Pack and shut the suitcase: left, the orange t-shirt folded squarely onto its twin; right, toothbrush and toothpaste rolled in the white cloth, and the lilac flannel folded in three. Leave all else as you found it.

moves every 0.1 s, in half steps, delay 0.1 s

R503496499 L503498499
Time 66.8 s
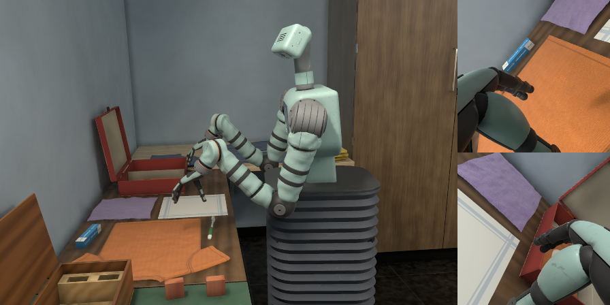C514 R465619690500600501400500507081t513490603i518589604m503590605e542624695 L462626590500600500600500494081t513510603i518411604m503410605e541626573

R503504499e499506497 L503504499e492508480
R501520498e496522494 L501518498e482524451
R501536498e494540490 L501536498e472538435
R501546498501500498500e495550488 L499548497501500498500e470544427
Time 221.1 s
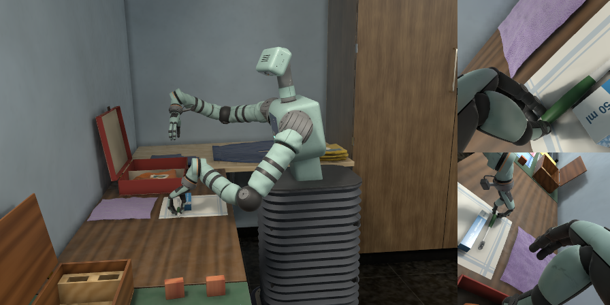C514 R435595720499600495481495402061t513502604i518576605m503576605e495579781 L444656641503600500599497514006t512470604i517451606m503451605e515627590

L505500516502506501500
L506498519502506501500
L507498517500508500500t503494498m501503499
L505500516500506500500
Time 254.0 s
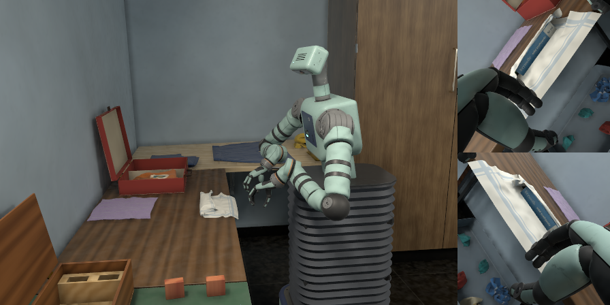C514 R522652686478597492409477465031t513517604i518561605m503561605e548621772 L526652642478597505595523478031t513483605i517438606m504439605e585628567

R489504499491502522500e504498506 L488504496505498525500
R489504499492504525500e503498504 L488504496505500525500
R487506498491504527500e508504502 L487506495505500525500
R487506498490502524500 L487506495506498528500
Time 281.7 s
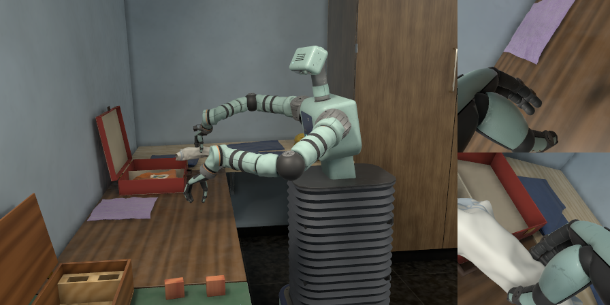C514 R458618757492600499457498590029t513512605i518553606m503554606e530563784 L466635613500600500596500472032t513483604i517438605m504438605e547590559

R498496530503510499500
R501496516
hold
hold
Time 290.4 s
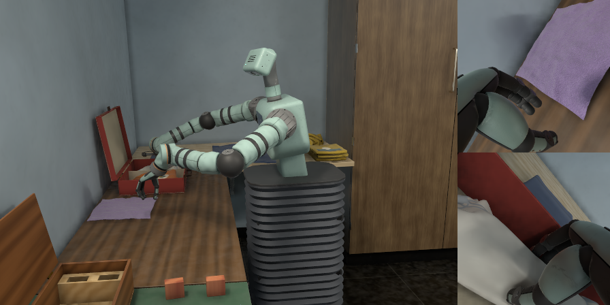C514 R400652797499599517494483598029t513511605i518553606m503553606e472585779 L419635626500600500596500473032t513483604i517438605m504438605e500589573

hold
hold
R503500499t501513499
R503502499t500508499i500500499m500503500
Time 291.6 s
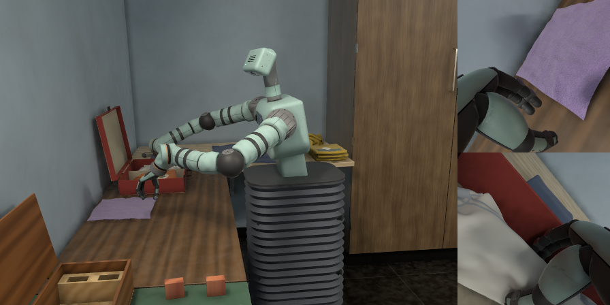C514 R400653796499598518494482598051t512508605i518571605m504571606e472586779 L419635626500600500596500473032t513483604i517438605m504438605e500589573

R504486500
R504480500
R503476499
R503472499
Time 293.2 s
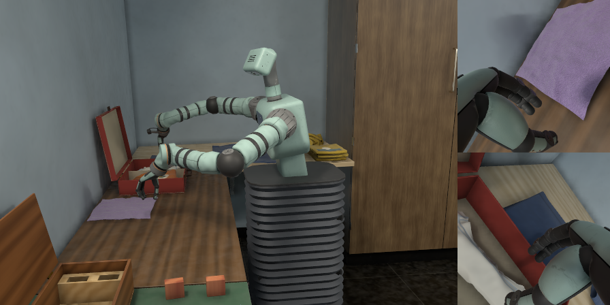C514 R406624785500600501475499597051t512507605i518571605m504571606e480567795 L419635626500600500596500473032t513483604i517438605m504438605e500589573

hold
hold
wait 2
R503496499500496500500t500495500i500505500m500506500
R503498499500492500500t500489500i500511500m500511500
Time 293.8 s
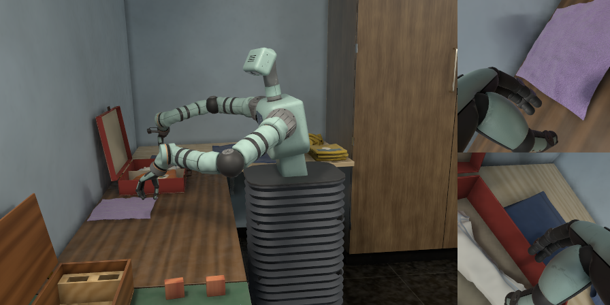C514 R406624785500600500475500597051t512507605i518571605m504571606e480567795 L419635626500600500596500473032t513483604i517438605m504438605e500589573

R501498498500492500500t500485500i500516500m500516500
R502496496500492500500t500487499
R502496496500488500500
R502496496499486502500
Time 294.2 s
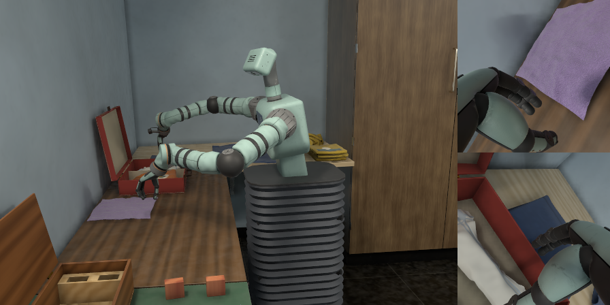C514 R406624785500600501468500595081t512492604i518587605m504586606e481567796 L419635626500600500596500473032t513483604i517438605m504438605e500589573

R502498496499486502500
R502498496500486500500
R502498496500484500500
R502500496500482500500
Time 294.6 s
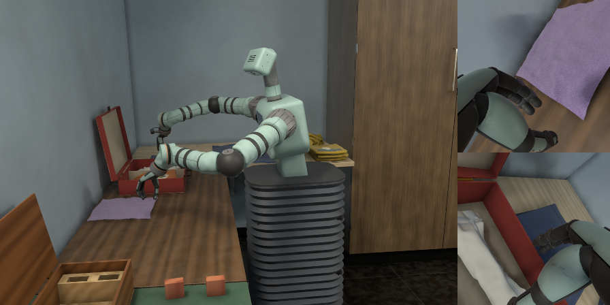C514 R406625784500600500458500591081t512491604i518587605m504587606e482567798 L419635626500600500596500473032t513483604i517438605m504438605e500589573

R502500496500482500500
R502500496500482500500
R503500495499480502500
R501500494499478502500
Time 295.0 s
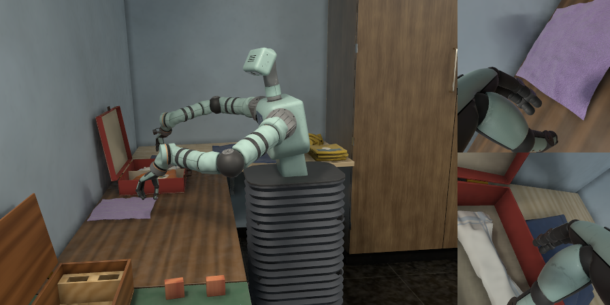C514 R406625783500600501447500585081t512491604i518587605m504587606e484567800 L419635626500600500596500473032t513483604i517438605m504438605e500589573

R500500496500476500500
R500502496500476500500
R501502494500476500500
R501502494499476502500
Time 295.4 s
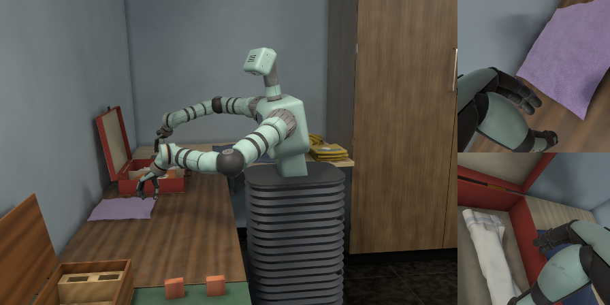C514 R406626782500600500432500574081t512491604i518587605m504587606e486568802 L419635626500600500596500473032t513483604i517438605m504438605e500589573

R502504496499476502500
R500502496500476500500
R500502496500474500500
R501504494497474501500
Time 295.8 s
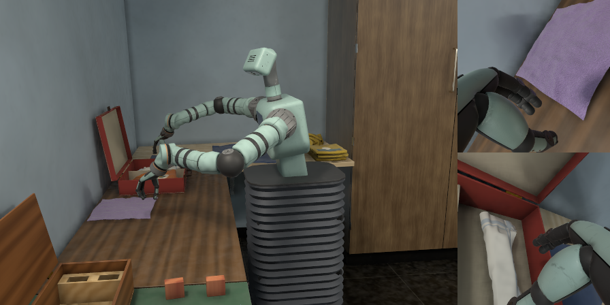C514 R405628781500600501418500557081t512491604i518587605m504587606e489569805 L419635626500600500596500473032t513483604i517438605m504438605e500589573

R501504494499474502500
R500504496500474500500
R498506495500474500500e500500500
R498506495499476502500
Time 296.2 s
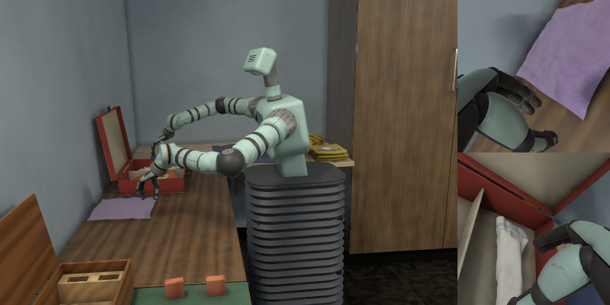C514 R405630780500600500408500540081t512491604i518587605m504587606e491569806 L419635626500600500596500473032t513483604i517438605m504438605e500589573

R498504495499476502500
R499508497500476500500
R499510497500476500500
R500510496499476502500
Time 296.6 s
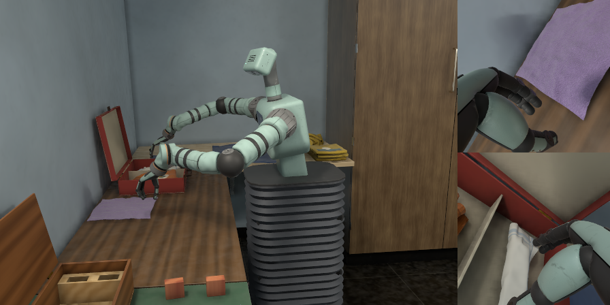C514 R404632779500600500403500524081t512491604i518587605m504587606e492569807 L419635626500600500596500473032t513483604i517438605m504438605e500589573

R498510495499478502500
R500512496500478500500
R502514496500480500500
R501514498500482500500
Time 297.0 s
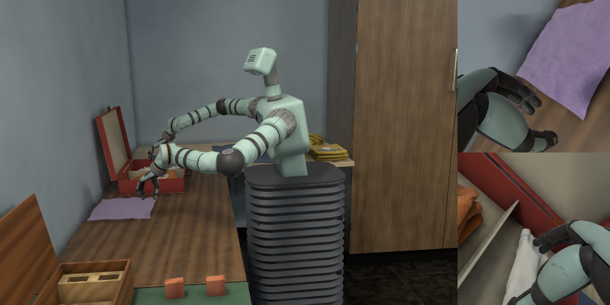C514 R403636778500600500400500504081t512491604i518587605m504587606e493572807 L419635626500600500596500473032t513483604i517438605m504438605e500589573

R501516498500482500500
R501520498499484502500
R504530497500488500500
R504536497500492500500
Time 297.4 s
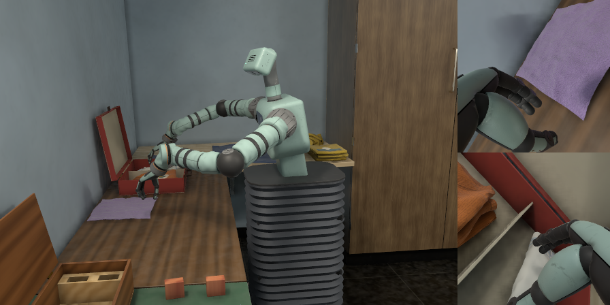C514 R403640777500600500400500492081t512491604i518587605m504587606e492574807 L419635626500600500596500473032t513483604i517438605m504438605e500589573

R503536499500494500500
R503534499500496500500
R503530499
R502524501
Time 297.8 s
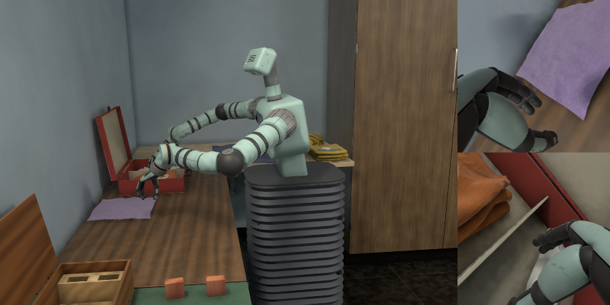C514 R403649777500600500401500487081t512491604i518587605m504587606e491580806 L419635626500600500596500473032t513483604i517438605m504438605e500589573

R502518501
R502514501
R503506499
hold
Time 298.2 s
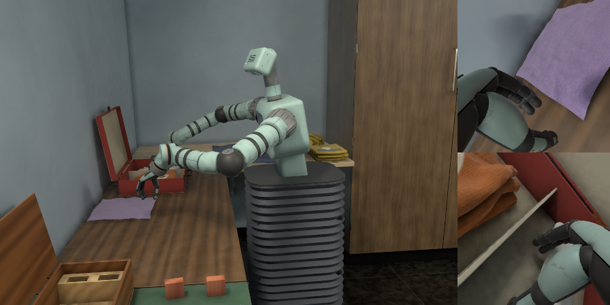C514 R403654778500600500401500487081t512491604i518587605m504587606e491582805 L419635626500600500596500473032t513483604i517438605m504438605e500589573

hold
R501498503
R500498509
R502498514501498503500
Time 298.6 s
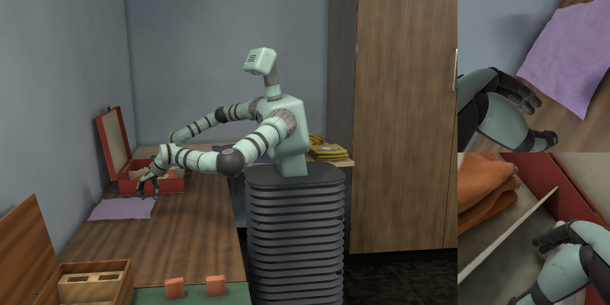C514 R403654778500600500401500487081t512491604i518587605m504587606e491582805 L419635626500600500596500473032t513483604i517438605m504438605e500589573

R501498516
R501498521
R500498522
R501496525
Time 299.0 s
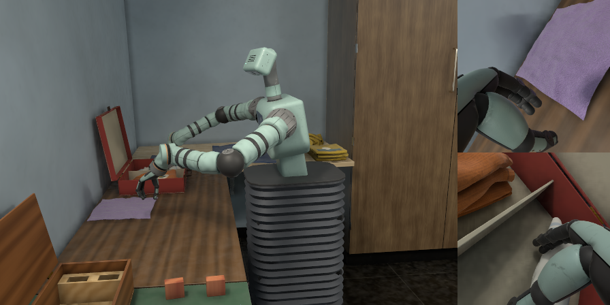C514 R403655783499600500401499486081t512491604i518587605m504587606e492582805 L419635626500600500596500473032t513483604i517438605m504438605e500589573

R501496525
R501496525m499501500
R502496523e496498498
R500496522
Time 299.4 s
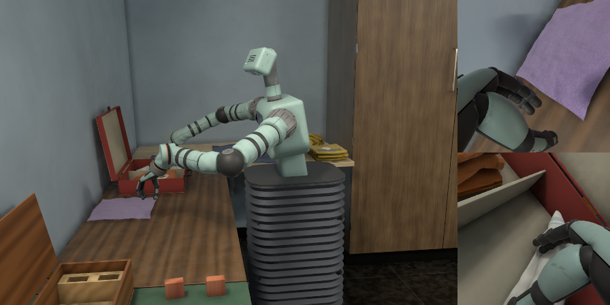C514 R403655788500600500401500486081t513491604i518587605m504588606e492582806 L419635626500600500596500473032t513483604i517438605m504438605e500589573

R500496518
R502496514
R502496510
R502496505
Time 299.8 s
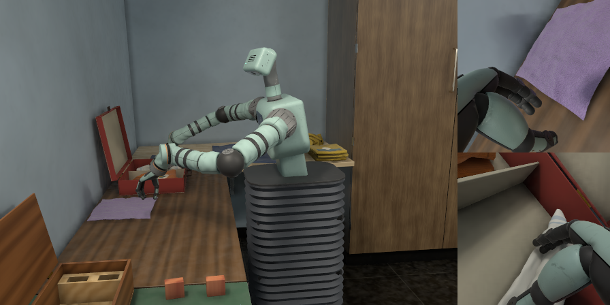C514 R402654792500600500401500486081t513491604i518587605m503588606e493582806 L419635626500600500596500473032t513483604i517438605m504438605e500589573

hold
hold
hold
hold
R504490488500502500500t500505501i500493501m500495500
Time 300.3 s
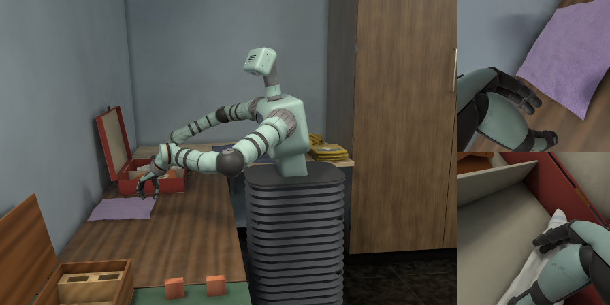C514 R402654792500600500401500486081t513491604i518587605m503588606e493582806 L419635626500600500596500473032t513483604i517438605m504438605e500589573

R505480478t500510501i500487501m500490500
R507466477t500514501i500487500m500489500
R507452481t500512500i500490500m500489500
R507436486498500499500t500510500i500490500m500489500
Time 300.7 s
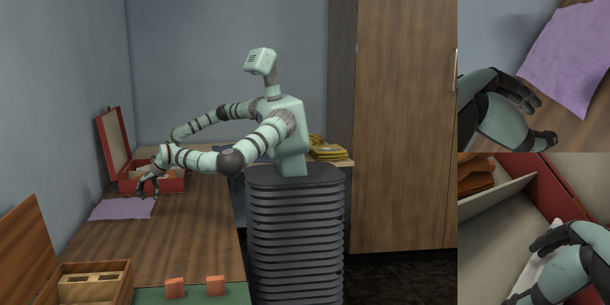C514 R403649789499600500401500487062t513502605i518574606m503578606e493579807 L419635626500600500596500473032t513483604i517438605m504438605e500589573

R509428487t500510500i500496500m500488500
R510426485t500505500i500496500m500495500
R512430486i500496500m500495500
R512434486t500503500
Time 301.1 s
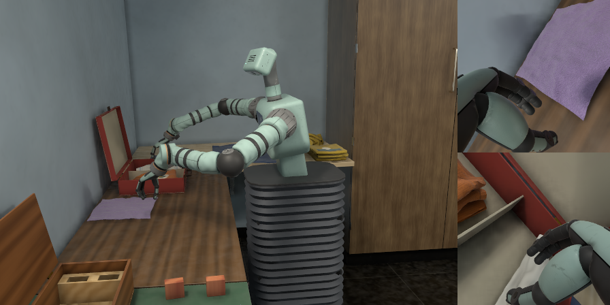C514 R404634786500600500401500487044t513511605i518568606m503568606e496571810 L419635626500600500596500473032t513483604i517438605m504438605e500589573

R511442488t500502499i500498499m500498499
R510454489t500507499i500496499m500496499
R508466493t500500499i500499500m500499500
R504482496t500500501i500501500
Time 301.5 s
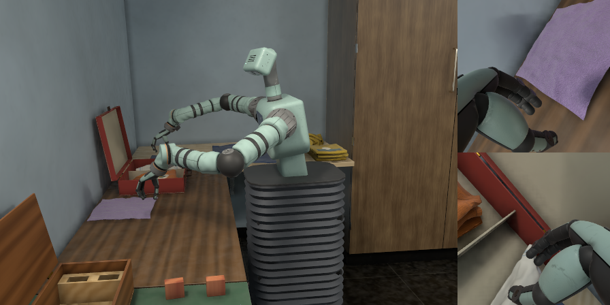C514 R406623783500600500401500487035t513516604i518563605m503564605e498565811 L419635626500600500596500473032t513483604i517438605m504438605e500589573

R503492499t500498500
Ri500501500
hold
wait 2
R505496485500498500500t500502500i500497500m500497500 L501498503t500499500i500502500m500502500
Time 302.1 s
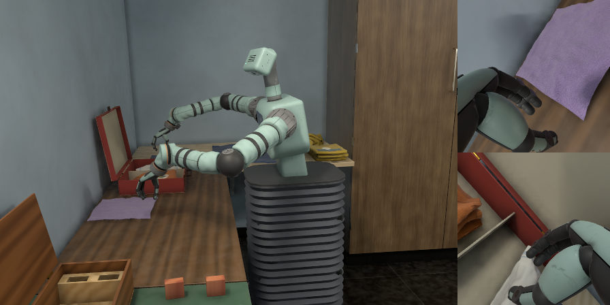C514 R406622783500600500401500487038t513514604i518565605m503564605e498565811 L419635626500600500596500473032t513483604i517438605m504438605e500589573

R506494470i500499500m500499500 L500500504t500495499
R506492456500496500500t500509499i500495499m500497499 L499500506t500499500i500501500
R508494448500494500500t500504500i500497500m500498500 L497500510t500494500i500502500m500502500
R511494438500494500500t500505500i500496500m500497500e481498488 L497502510t500501500i501500500m499500500
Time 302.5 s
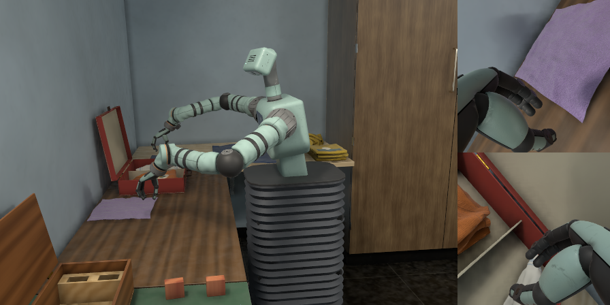C514 R407622776500600500401500485031t513518604i518561605m503562605e497565811 L418635627500600500596500473028t513481604i517439605m504440605e499590574

R510494431501494498500t500499501i500500501m500499501e475498483 L498504513m500499500
R510494422501492498500t500504500i500497500m500498500 L497504514t500503500m500499500
R511494416500492500500t500498500i500501500m500500499 L495504513
R510496409500492500500m500500499 L497508514
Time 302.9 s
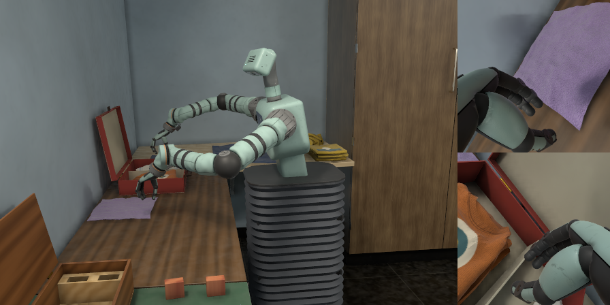C514 R409621760500600500402500479026t513521604i518559605m503560605e493564808 L417637630500600500596500472029t513481604i518440605m503439605e497591576

R508498403500490500500m500501500 L497508514
R508502399500490500500 L495510513500502500500
R508504394500492500500 L495510513
R507506394500490500500 L496510516
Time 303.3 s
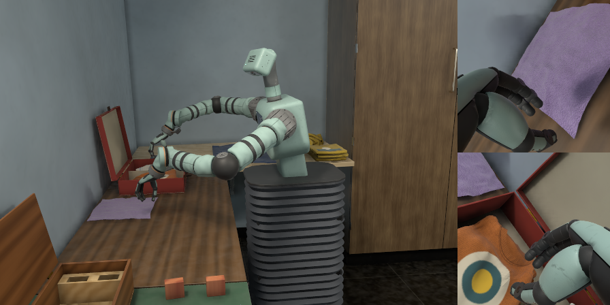C514 R410622738500600501404501473030t513518604i518560605m503561605e484567800 L416639633500600500596500472029t513481604i518440605m503440605e495593578

R507508394500490500500 L496510516
R506510395499490502500 L497510514
R507514398497492501500e459516430 L497510514
R505520402498492499500 L498512513
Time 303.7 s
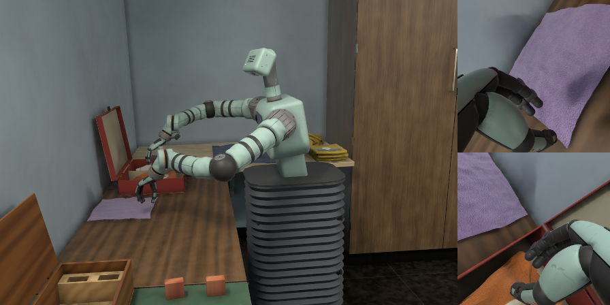C514 R411625712500600500406500465030t513518604i518561605m503561605e472572784 L414643637500600500596500472029t513482604i518440605m503440605e493596582

R504526403500492500500 L498512513
R504536412499494502500 L499512511
R504542426499496502500 L500512509
R504546448500496500500 L499512511
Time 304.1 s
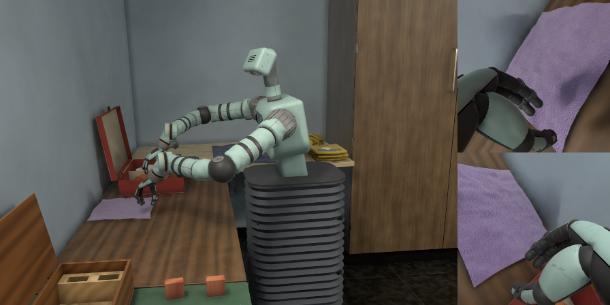C514 R411633692500600501408501461030t513518604i518561605m503561605e466578768 L414646640500600500596500472029t513482604i518440605m503440605e493598584

R503548468 L500508509
R503550481 L501506507
R504548488 L501506507
R504544493499500502500 L499506506
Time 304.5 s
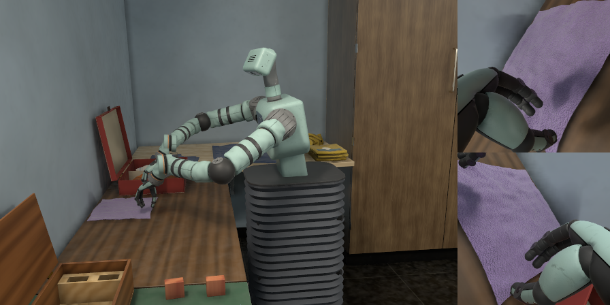C514 R411643687501600501408501460030t513518604i518561605m503561605e466584762 L413649641500600500596500472029t513482604i518440605m503440605e492599586

R504534497 L500504504
R503518499
R502504501
hold
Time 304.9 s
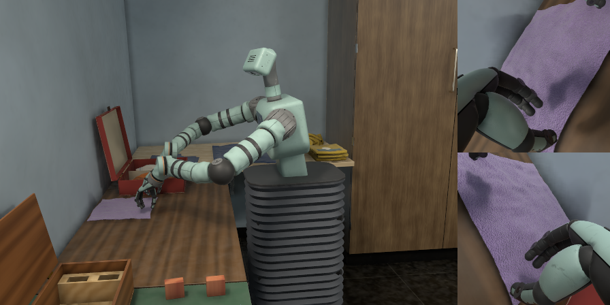C514 R411650686500600501408500460030t513518604i518561605m503561605e466589760 L413650642500600500596500472029t513482604i518440605m503440605e492600587

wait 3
R501496503
R500496504
hold
hold
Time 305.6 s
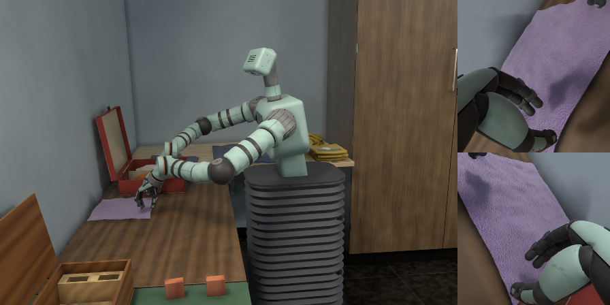C514 R411650686500600500408500460030t513518604i518561605m503561605e467589760 L413650641500600500596500472029t513482604i518440605m503440605e492600586

hold
R504502500499500502500 L503502499499500502500
R505510498498500504500 L505510498501500503500
R504516496497500505500 L505516498502500505500
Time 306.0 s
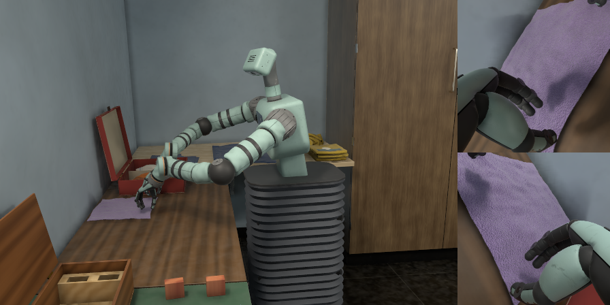C514 R411651686499600500408499460030t513518604i518561605m503561605e467589760 L413651641499600500596501472029t513482604i518440605m503440605e492600586

R505518494497500505500 L504520497501500507500
R506516496498500504500 L506518496
R505512498498500504500 L504512497501500503500
R503506499 L503506499
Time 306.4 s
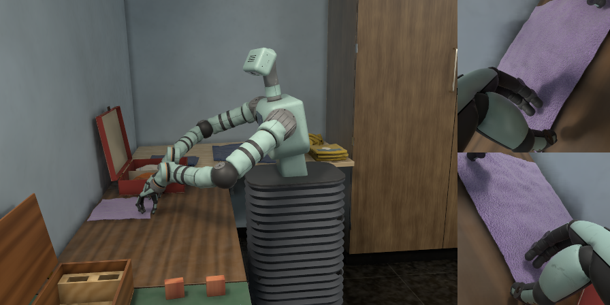C514 R412656685496600498409495460030t513518604i518561605m503561605e468593760 L414656640496600501596505472029t513482604i518440605m503440605e495604586

hold
hold
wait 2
R502500501 L502500501
R502502501 L502502501
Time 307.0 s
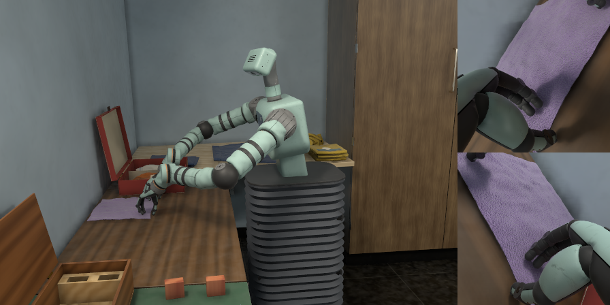C514 R412656684495600498409495460030t513518604i518561605m503561605e468594760 L414656640495600501596505472029t513482604i518440605m503440605e495604586

R502502501 L502502501
R502502501 L501502503
R504502502 L501502503
R504502502 L504502502
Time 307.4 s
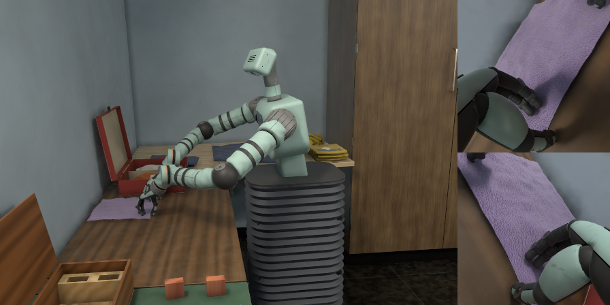C514 R412657684495600498409495460029t513519604i518561605m503561605e468594759 L413657640495600501596505472030t512482604i518440605m503440605e495604586

Rt500500501
L502502501
Rt500499501
Lt501501501
R500502500t500505500i500495500m500495500 L499502502t501496500i499504500m500505500
R496502500 L496502503
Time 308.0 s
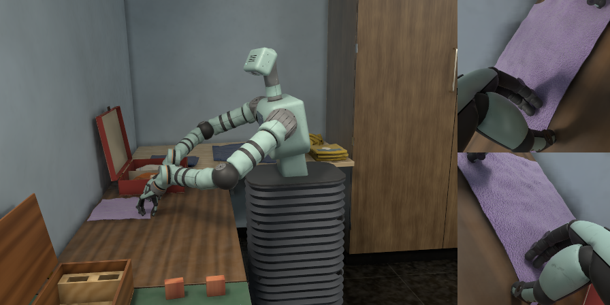C514 R412657684496600498409495460029t512519605i518560605m503561605e468594759 L414657640495600501596505472029t512481604i518440605m503440605e495605586

R494502499i500495500m500495500 L495502502t501495500m500505500
R494502499t501506500i500495500m500495500 L494502504t501495500i500504500m500505500
R495502497t500506500i500495500m500495500 L494502504t500495500i500504500m500505500
R493502496t500506500i500495500m500495500 L495502502t500495500i500504500m500505500
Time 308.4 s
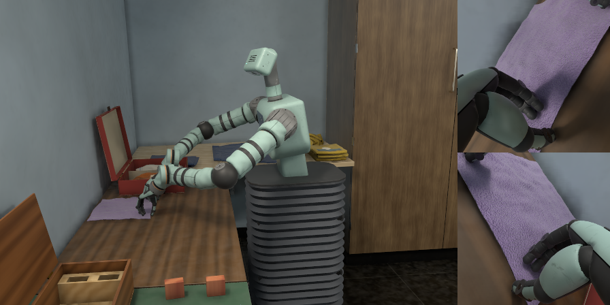C514 R411657684496600498409495460020t512521605i518554605m503554605e468594758 L412657641496600501596505472021t512479605i517444605m503446605e494604587

R493502496t500508499i500495500m500495500 L495502502t500494500i500504500m500505500
R494502499t501508499i500495500m500495500 L493502501t500494500i500504500m500505500
R494502499t501508499i500495500m500495500 L493502501t500493500i500504501m500505500
R492500498t500507500i500494500m500495500 L494502504t500493499i500504500m500506499
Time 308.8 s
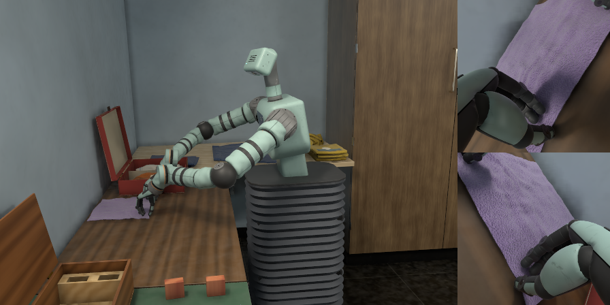C514 R410657683496600498409495460009t512527605i518548606m503548605e468594757 L411657641496600501596505472012t512476605i517449605m503452606e493604588

Ri500494500m500495500 Lt500492499i500505500m500506500
R498502499t500506499i500494499m500494499 Lt501492500i500507500m500505500
Rt500508499i500494498m500494499 Lt501494500m500505500
Rt500508499m500494499 L502504501t500493500i500507499m500505500
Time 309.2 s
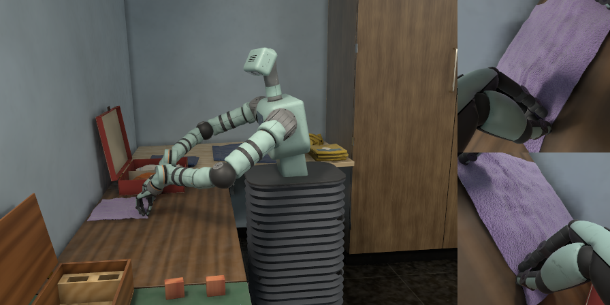C514 R408657683495600498409495460000t513532605i518541605m503542605e468594756 L410657641495600501596505472000t512470606i517455606m503458606e493604589

Ri500497499m500496500 Lt500491499i500507498
Rt500508499 L500504500t500491499
Rt501511496i499495498m501498498 Lt501491497m500503498
Rt502519493i498490496m501495497 Lt502482494i499510496m501505497
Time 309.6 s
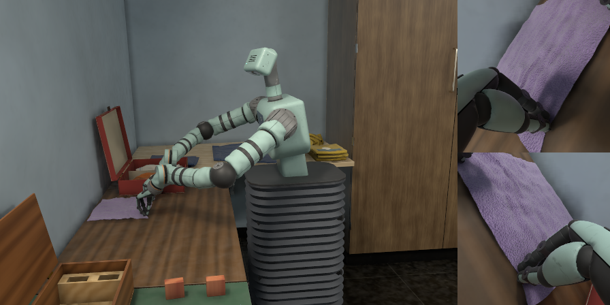C514 R409657683495600498409495460000t512534606i519542605m503539606e468594756 L410657641495600501596505472000t512467606i518459605m503461606e493604589

Rt503525489i497485493m501492496 Lt503475490i498514493m501507496
R502502501 Lt503474490i497515493m501507496
Lt503476490
Rt503521491
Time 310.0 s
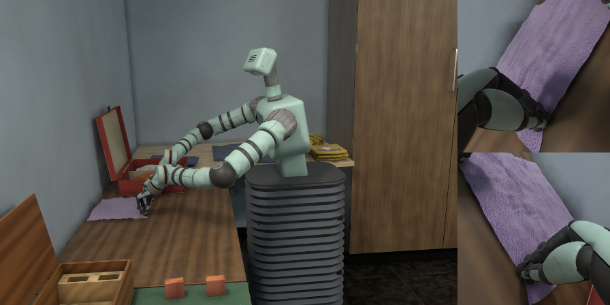C514 R408657683495600498409495460000t512539604i519541605m504537605e468594756 L410657641495600501596505472000t512462605i519460605m504463605e493604589

hold
hold
R504496502 L504496500
R505490503t503521491i497485493 L506488501
R508484502 L509482500499500502500
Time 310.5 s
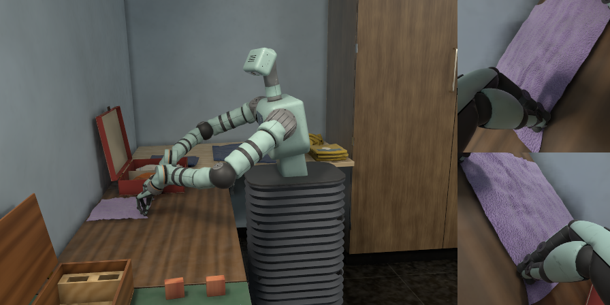C514 R409657683495600498409495460000t512540604i519541605m503537605e468594756 L410657641495600501596505472000t511461605i519460605m503463605e493604589

R513480500 L515478501
R521480499t504522490 L521478499
R523484498 L521482497
R521488497t501498500i500501500m500505500 L521488497t501502500i499498501m500495501
